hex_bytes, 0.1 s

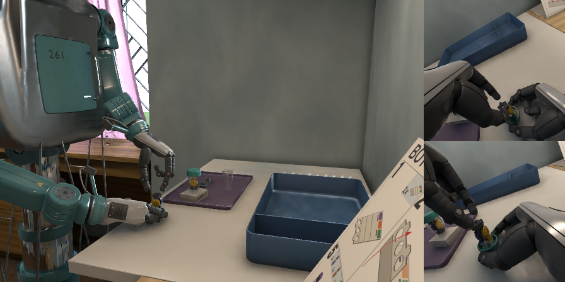R -139 316 778, 45 41 79, 87 -2 -49, 21, tips 16 21 124, 15 70 125, 7 44 67. L -136 247 785, -2 97 -23, -100 0 10, 14, tips 15 -23 125, 16 -61 126, 6 -43 74. Base. Camera 326, 0 17 99, 100 0 0

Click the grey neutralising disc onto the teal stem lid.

800800800800800800F108008008008008008008008008007FA8038127E88307FAEB27FF8427F58098207F3800800800800800800
